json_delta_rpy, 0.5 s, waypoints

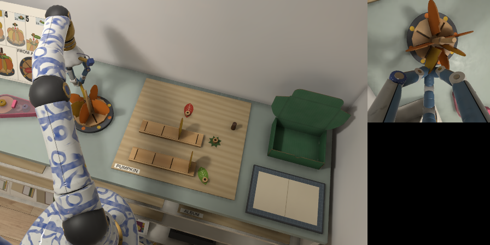R 549 252 130, -17 -15 -97, -70 72 1, 0, tips 0 -8 146, 6 4 145, -5 4 146. Base. Camera -142 -243 1145, 53 8 -85, 25 -97 7

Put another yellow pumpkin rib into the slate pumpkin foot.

{"arm": {"position": {"x": -0.4, "y": 0.5, "z": -1.1}, "rotation": {"roll": 0.3, "pitch": -0.3, "yaw": -0.2}, "grip": 0.07, "thumb": {"thumb_x": 0.0, "thumb_y": 16.2, "thumb_z": -9.3}, "index": {"index_x": -18.3, "index_y": -11.7, "index_z": -14.1}, "middle": {"middle_x": 19.0, "middle_y": -13.8, "middle_z": -15.8}}, "base": {"forward": -0.1, "left": 0.1, "turn_left": 0.0}}
